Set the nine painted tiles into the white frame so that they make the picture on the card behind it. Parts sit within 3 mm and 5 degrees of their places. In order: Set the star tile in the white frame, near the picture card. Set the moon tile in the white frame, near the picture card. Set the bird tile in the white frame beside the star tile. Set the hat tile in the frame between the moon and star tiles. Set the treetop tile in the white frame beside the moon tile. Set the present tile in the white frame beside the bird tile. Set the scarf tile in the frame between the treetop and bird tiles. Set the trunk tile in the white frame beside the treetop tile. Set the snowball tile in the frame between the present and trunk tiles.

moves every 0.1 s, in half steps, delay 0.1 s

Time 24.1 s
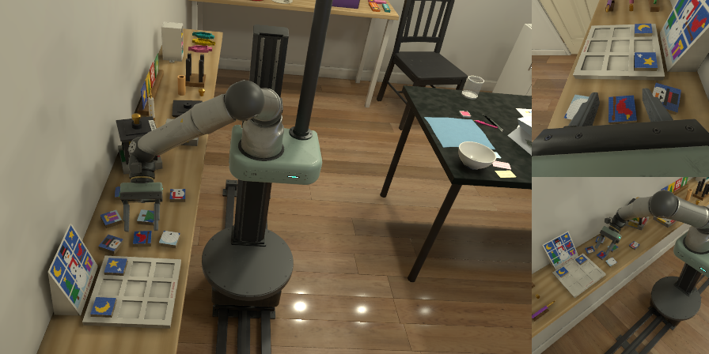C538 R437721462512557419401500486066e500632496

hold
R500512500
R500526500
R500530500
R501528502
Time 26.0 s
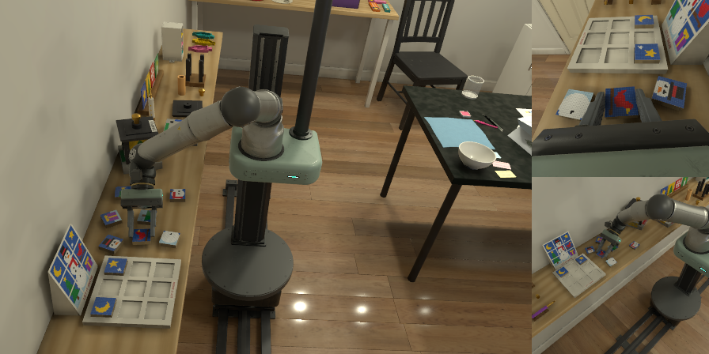C538 R437725461511557419401500486046e500633495

R512454419500510500500e556478504
R515478397500514500500e554496496
R514500406500514500500e541510490
R513514428500510500500
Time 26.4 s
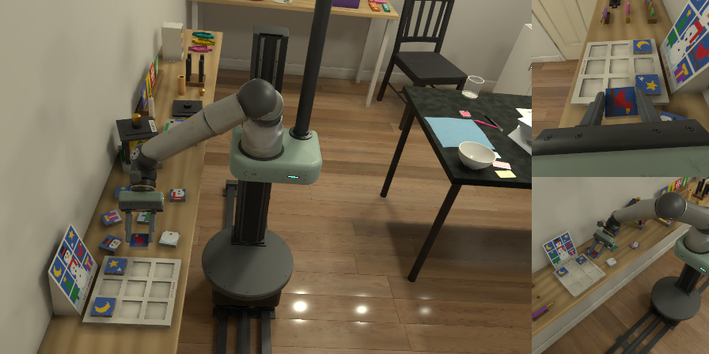C538 R440717443505558418400500494046e511631495

R508522455498506501500
R502522480
R500512494
hold
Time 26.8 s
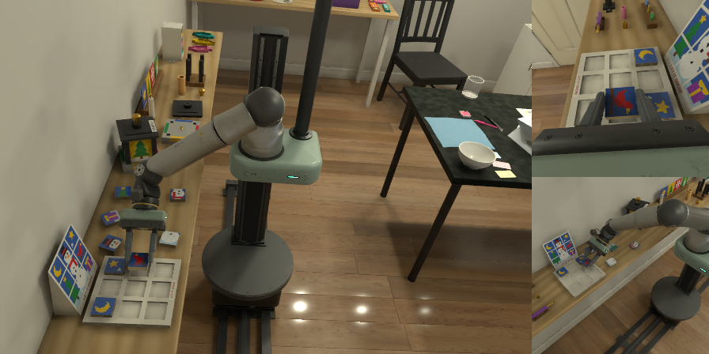C538 R441720435502557418400500498046e513634493

R501500502
hold
hold
hold
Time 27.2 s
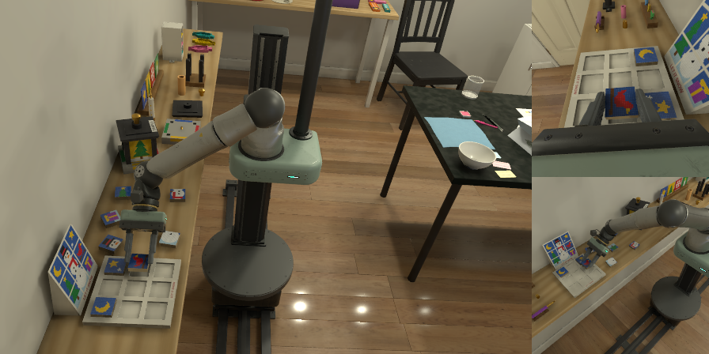C538 R441721434502557418400500498046e513634492

R500510500
R500518500
R498520501
R500516500
R500512500
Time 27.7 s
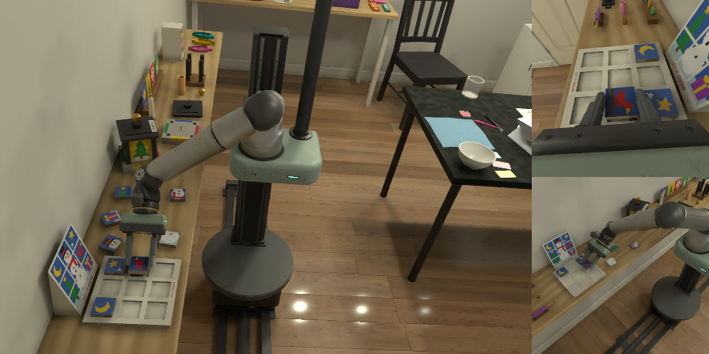C538 R441724435502557418400500498046e512637491

R500510500
R500510500
R502510499
hold
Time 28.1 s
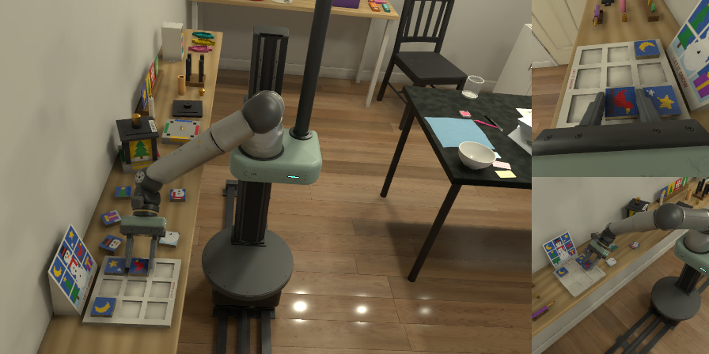C538 R441726435502557418400500498046e511638490

R500502500
hold
hold
R500500500
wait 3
R500500500500500500510
R500500500500500500505
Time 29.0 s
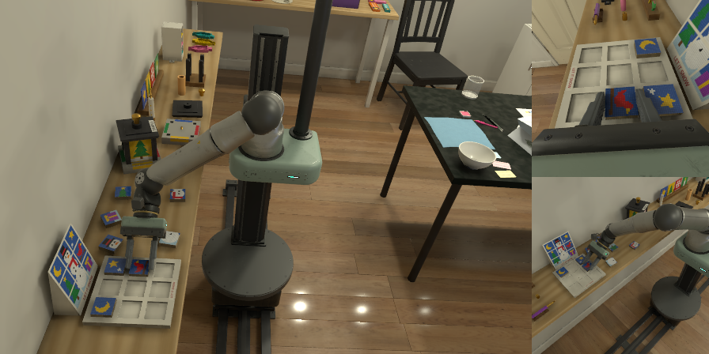C538 R441727435502557418400500497056e511638490

hold
hold
R500496500
R500488500
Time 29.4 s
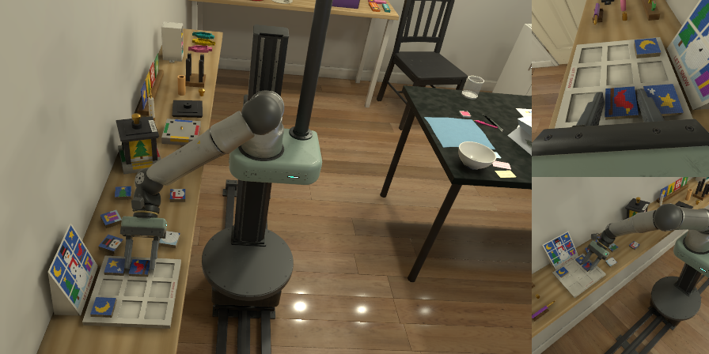C538 R441727435502557418400500498051e511638490

R497474503502502499515
R485456512500506500500
R467448526498512501500
R441460548498522501500
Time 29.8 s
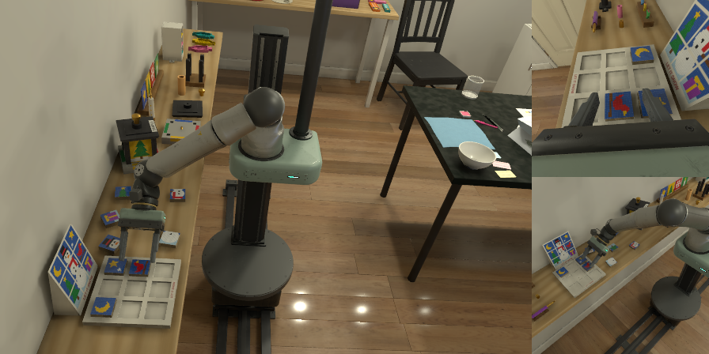C538 R437718438498557418400500502066e512632494

R426480562497528499500
R424498562497528499500
R433510557498524501500
R448520544500520500500
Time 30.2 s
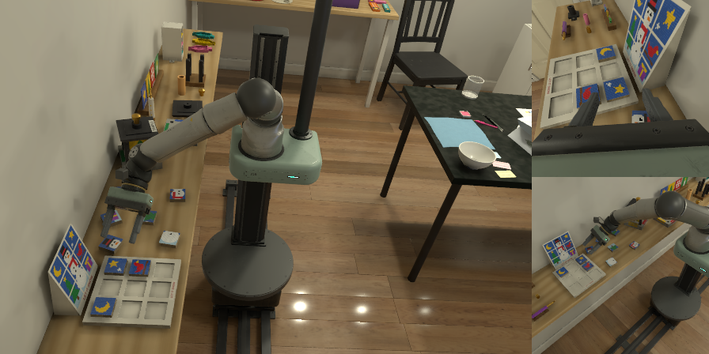C538 R423716449483555419402500521066e507630496

R464522530500514500500
R481522517500508500500e492520488
R494516506
hold
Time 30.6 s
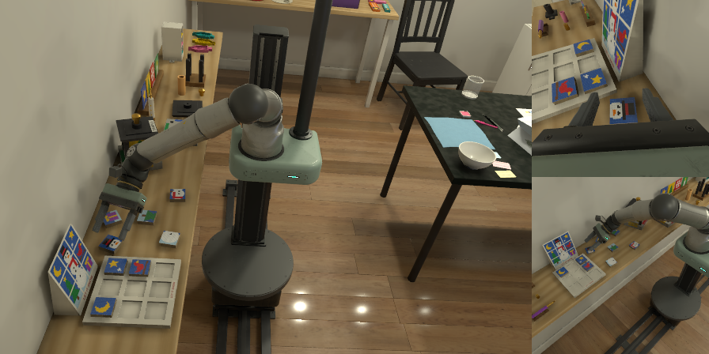C538 R416721455476555420404501529066e503634494

R498502501
hold
R500500500
hold
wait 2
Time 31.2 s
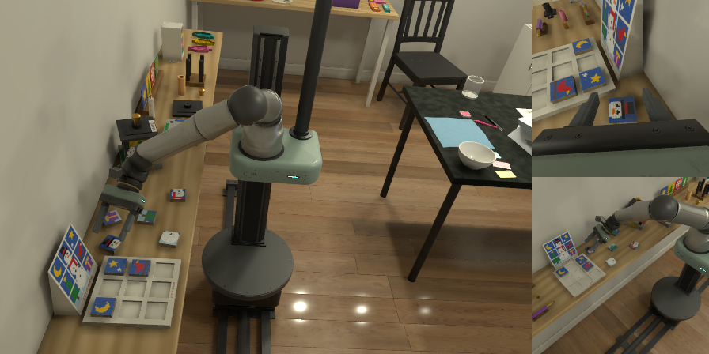C538 R416721455476555420404500529066e502634494

R501500502
hold
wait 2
R500512500
R500524500
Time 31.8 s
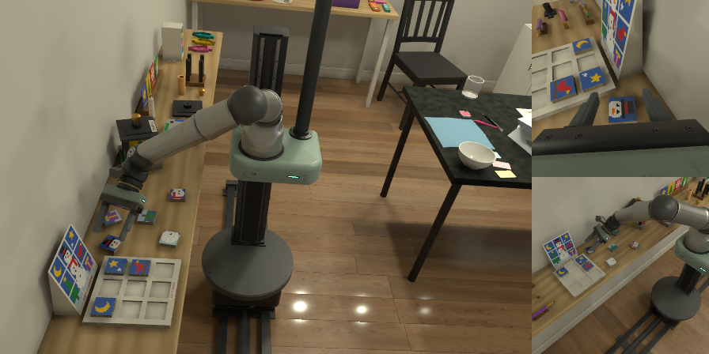C538 R416721456476555420404500529066e503634494

R500530500
R500528500
R502522499
R502514499
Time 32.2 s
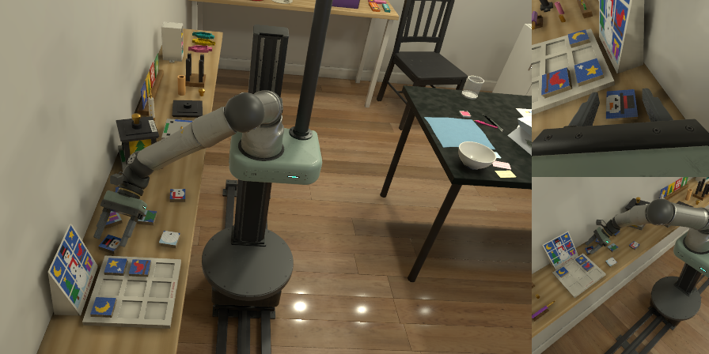C538 R416728455476555420404500529066e501639491

R500508500
hold
hold
R500500500500502500469
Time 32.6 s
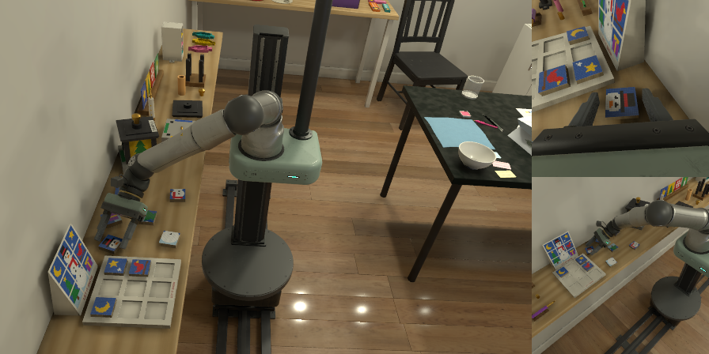C538 R416729455476555420404500529066e500640491

hold
hold
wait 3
R500488500
R501472497
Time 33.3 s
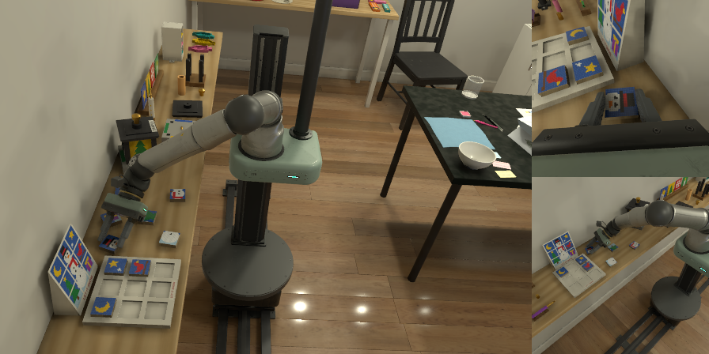C538 R416729455475555421405500530046e501639491

R506454481500498500500
R511442458500494500500
R520452423500488500500
R527468395501482502500
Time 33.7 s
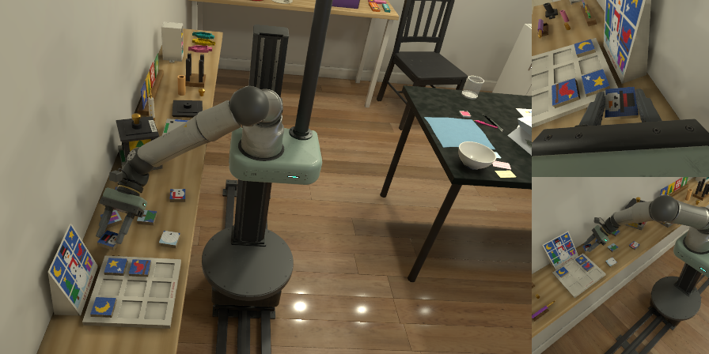C538 R418720451477555420404501528046e504633494

R529488390500476500500
R528502399498470501500e488536483
R521514421498472501500e481542481
R516520442500478500500
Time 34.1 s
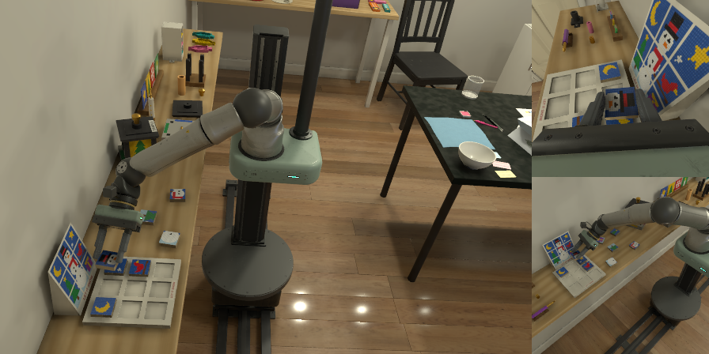C538 R424716428491556417401500510046e505637492

R510520467500486500500
R505518483500492500500
R501508496
hold
